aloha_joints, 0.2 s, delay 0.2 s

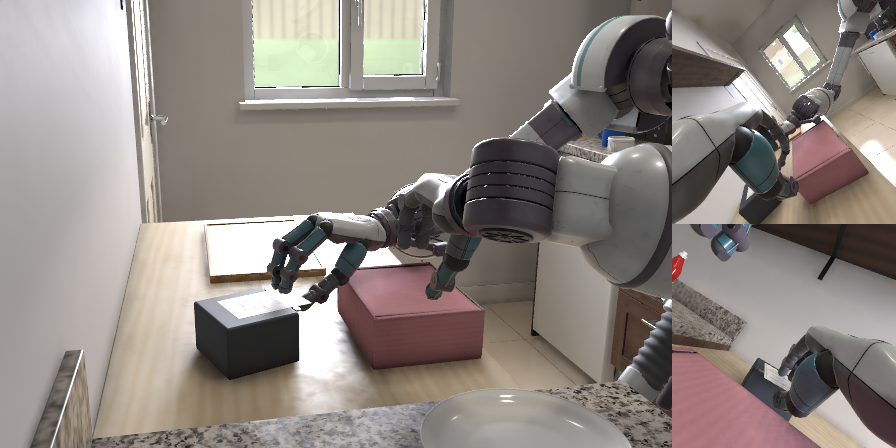R joints 70 24 -54 101 -17 -52 62, 882 30 84, 70 13 -70, 69 12 71, 28, tips 21 33 153, 29 81 155, 6 82 154. L joints 91 48 -53 77 133 -79 -78, 773 215 172, 2 -51 -86, 14 85 -50, 61, tips 21 -17 153, 30 -99 155, 6 -99 154. Torso joints 429. Base. Camera 1194 947 445, -36 -89 -26, -93 38 0
[1.587, 0.841, -0.924, 1.344, 2.320, -1.384, -1.365, 0.51, 0.021, -0.017, 0.153, 0.030, -0.099, 0.155, 0.006, -0.099, 0.154, 1.230, 0.414, -0.938, 1.765, -0.301, -0.912, 1.085, 0.23, 0.021, 0.033, 0.153, 0.029, 0.081, 0.155, 0.006, 0.082, 0.154, 0.429, 0.000, 0.000, 0.000]

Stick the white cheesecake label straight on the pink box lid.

[1.589, 0.841, -0.924, 1.345, 2.320, -1.384, -1.364, 0.52, 0.021, -0.017, 0.153, 0.030, -0.098, 0.155, 0.006, -0.099, 0.154, 1.247, 0.399, -0.938, 1.726, -0.297, -0.891, 1.085, 0.24, 0.022, 0.032, 0.152, 0.029, 0.082, 0.155, 0.006, 0.082, 0.154, 0.428, 0.000, 0.000, 0.000]
